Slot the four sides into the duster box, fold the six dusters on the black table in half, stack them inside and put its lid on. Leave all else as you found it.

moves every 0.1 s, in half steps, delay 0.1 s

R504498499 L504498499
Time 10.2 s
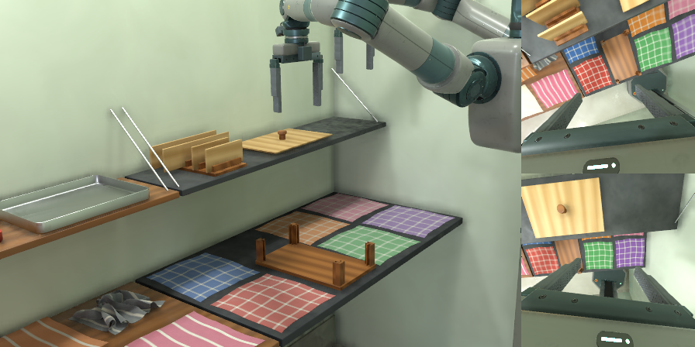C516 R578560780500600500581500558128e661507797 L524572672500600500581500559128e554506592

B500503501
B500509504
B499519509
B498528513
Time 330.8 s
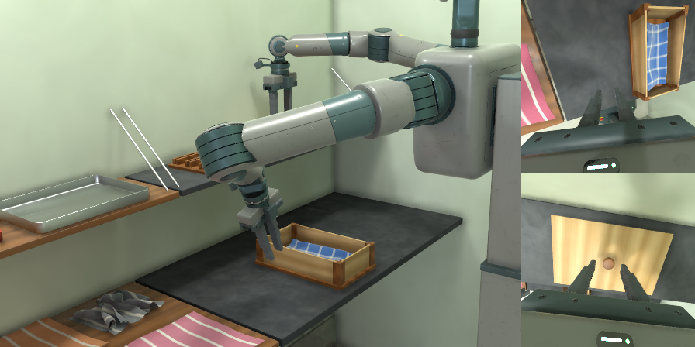C516 R515604778500600500565500576060e601538767 L504665642522594526561466572030e482569546

hold
R504506499500500500497
R504518499
R506532500500500500494
R506542500500500500488
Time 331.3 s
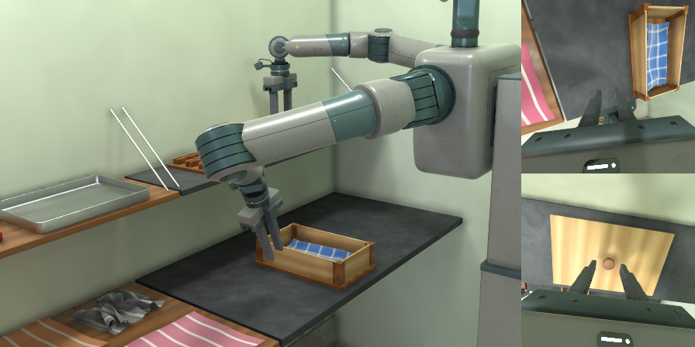C516 R515606777500600500565500576050e601539768 L504665642522594526561466572030e482569546

R506548500
R504548499
R504538499
R504528499
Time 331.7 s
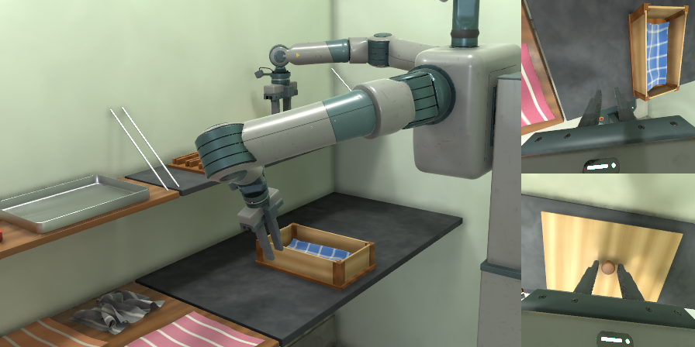C516 R515614777500600500565500576045e601543768 L504665642522594526561466572030e482569546

R504516501
R504508501500500500497
hold
hold
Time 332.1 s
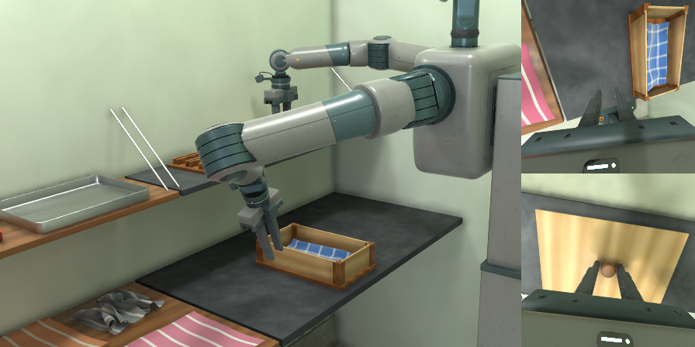C516 R516616778500600500565500576042e601544768 L504665642522594526561466572030e482569546

hold
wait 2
R502498499501500502460
hold
hold
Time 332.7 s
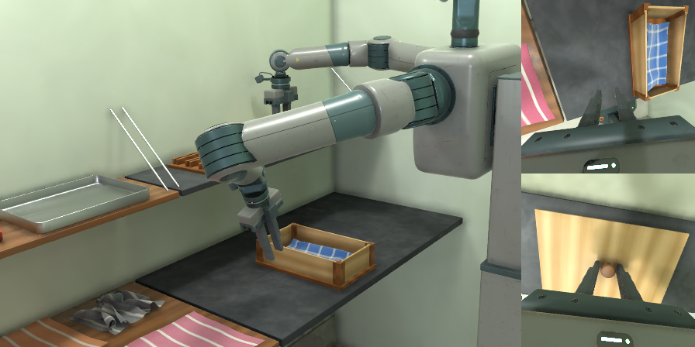C516 R516616778500600500565500576031e601544769 L504665642522594526561466572030e482569546

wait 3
R506478498
R509460494
R523444477500502500500
R538444457500506500500e532462512
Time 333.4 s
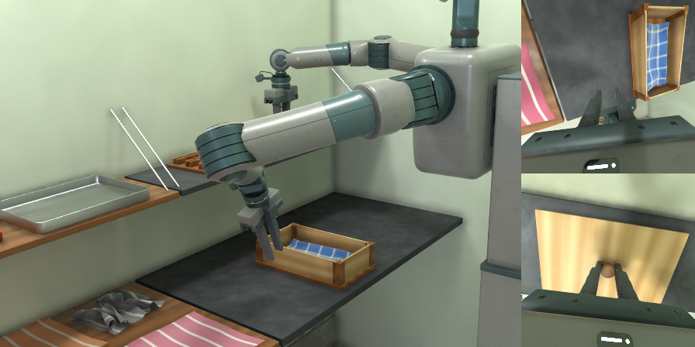C516 R516613777500600500565500576031e602542769 L504665642522594526561466572030e482569546

R556452438498510501500e547464521
R563464425498514499500
R562478422498522499500
R554486424498528499500
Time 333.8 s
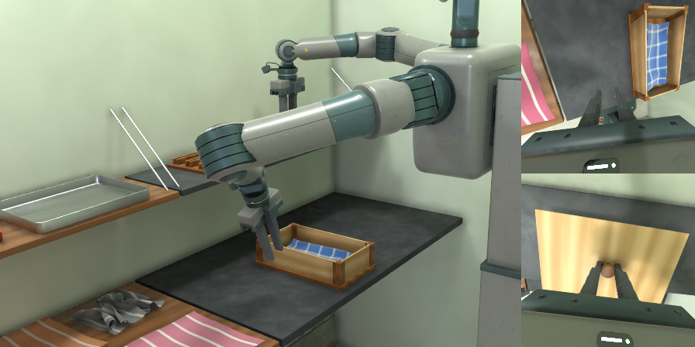C516 R523607768500600500569500572031e610536773 L505665642522594526561466572030e482569546

R545492426498534499500
R537494430498538499500
R534494431499540498500
R534496433500540500500
